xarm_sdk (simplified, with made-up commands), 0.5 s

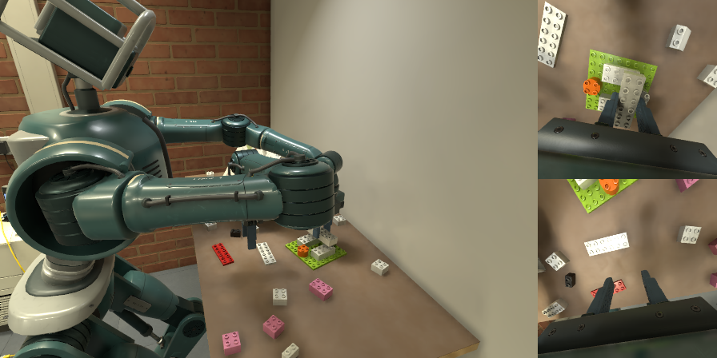R 334 -38 850, 0 0 -100, 0 -100 0, 48. L 554 -24 819, -1 1 -100, 96 27 -1, 30. Base. Camera 191 -659 1287, 28 88 -39, 95 -30 0
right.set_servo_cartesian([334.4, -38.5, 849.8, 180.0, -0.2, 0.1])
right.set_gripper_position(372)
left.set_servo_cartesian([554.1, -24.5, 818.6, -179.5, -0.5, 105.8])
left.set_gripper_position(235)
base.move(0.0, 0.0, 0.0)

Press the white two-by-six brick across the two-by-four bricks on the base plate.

right.set_servo_cartesian([334.3, -38.5, 849.8, 179.9, -0.3, 0.1])
left.set_servo_cartesian([553.7, -24.9, 813.0, -179.8, -0.2, 105.8])
left.set_gripper_position(161)
base.move(0.1, 0.0, 0.0)
